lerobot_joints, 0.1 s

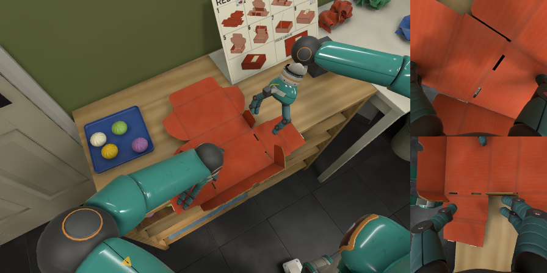R joints 83 33 -63 60 102 -78 26, 547 -28 873, -17 42 -89, 97 23 -8, 79, tips 0 -49 145, 12 48 147, -12 47 147. L joints 96 60 -108 108 -108 54 18, 469 219 800, 18 5 -98, 54 -84 6, 126, tips 0 102 125, 12 -102 129, -12 -103 128. Torso joints 468. Base. Camera 217 269 1531, 46 -13 -88, -36 -93 -5
{"right_j1.pos": 82.7, "right_j2.pos": 32.8, "right_j3.pos": -63.4, "right_j4.pos": 60.1, "right_j5.pos": 101.9, "right_j6.pos": -78.5, "right_j7.pos": 26.5, "right_grip.pos": 63, "right_thumb_x.pos": 0.0, "right_thumb_y.pos": -48.7, "right_thumb_z.pos": 145.3, "right_index_x.pos": 11.5, "right_index_y.pos": 48.1, "right_index_z.pos": 146.6, "right_middle_x.pos": -11.5, "right_middle_y.pos": 47.1, "right_middle_z.pos": 146.6, "left_j1.pos": 95.9, "left_j2.pos": 60.4, "left_j3.pos": -107.8, "left_j4.pos": 107.8, "left_j5.pos": -107.5, "left_j6.pos": 54.2, "left_j7.pos": 18.4, "left_grip.pos": 100, "left_thumb_x.pos": 0.0, "left_thumb_y.pos": 102.0, "left_thumb_z.pos": 125.4, "left_index_x.pos": 11.5, "left_index_y.pos": -102.0, "left_index_z.pos": 128.7, "left_middle_x.pos": -11.5, "left_middle_y.pos": -102.6, "left_middle_z.pos": 128.2, "t1.pos": 468.2, "forward.pos": 0.0, "left.pos": 0.0, "turn_left.pos": 0.0}

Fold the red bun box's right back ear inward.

{"right_j1.pos": 87.9, "right_j2.pos": 22.7, "right_j3.pos": -65.8, "right_j4.pos": 45.2, "right_j5.pos": 101.2, "right_j6.pos": -84.4, "right_j7.pos": 22.5, "right_grip.pos": 63, "right_thumb_x.pos": 0.0, "right_thumb_y.pos": -48.4, "right_thumb_z.pos": 145.3, "right_index_x.pos": 11.5, "right_index_y.pos": 47.5, "right_index_z.pos": 146.7, "right_middle_x.pos": -11.5, "right_middle_y.pos": 47.5, "right_middle_z.pos": 146.7, "left_j1.pos": 94.8, "left_j2.pos": 58.8, "left_j3.pos": -106.9, "left_j4.pos": 101.0, "left_j5.pos": -95.5, "left_j6.pos": 54.1, "left_j7.pos": 7.2, "left_grip.pos": 100, "left_thumb_x.pos": 0.0, "left_thumb_y.pos": 99.3, "left_thumb_z.pos": 128.3, "left_index_x.pos": 11.5, "left_index_y.pos": -100.5, "left_index_z.pos": 129.6, "left_middle_x.pos": -11.5, "left_middle_y.pos": -97.7, "left_middle_z.pos": 132.2, "t1.pos": 467.8, "forward.pos": 0.0, "left.pos": 0.0, "turn_left.pos": 0.0}
